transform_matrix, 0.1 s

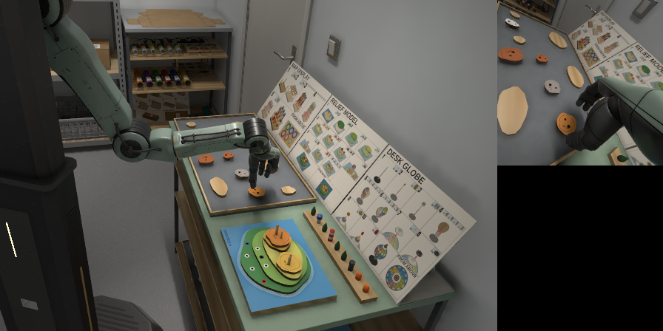R 366 -507 90, -1 1 -100, 97 -25 -1, 64, tips 19 14 149, 31 97 150, 8 98 150, -13 48 79. Base. Camera -837 -657 904, 83 13 -54, 21 -97 8
matrix: 0.251 0.968 -0.008 0.366 0.968 -0.251 0.005 -0.507 0.003 -0.009 -1.000 0.090; gripper: 0.064; thumb: 0.019 0.014 0.149; index: 0.031 0.097 0.150; middle: 0.008 0.098 0.150; ring: -0.013 0.048 0.079
base: 0.000 0.000 0.000

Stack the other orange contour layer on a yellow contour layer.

matrix: 0.252 0.968 -0.007 0.366 0.968 -0.252 0.005 -0.507 0.003 -0.008 -1.000 0.087; thumb: 0.019 0.015 0.149; ring: -0.013 0.049 0.079
